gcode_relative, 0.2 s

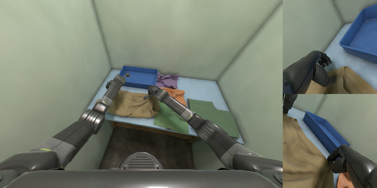R 588 -77 39, 25 7 -97, 94 24 26, 0, tips 11 51 120, 21 52 124, 4 58 127, -12 50 122, -28 51 109. L 636 234 50, 6 7 -100, -62 -78 -9, 43, tips 15 -18 124, 21 -76 125, 4 -76 125, -13 -77 122, -28 -78 110. Base. Head 0 50. Camera 71 0 666, 64 0 -77, 0 -100 0

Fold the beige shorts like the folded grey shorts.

T2 G91 G1 X-0.3 Y-7.7 Z-1.1 A0.0 B0.0 C0.0 S43.7
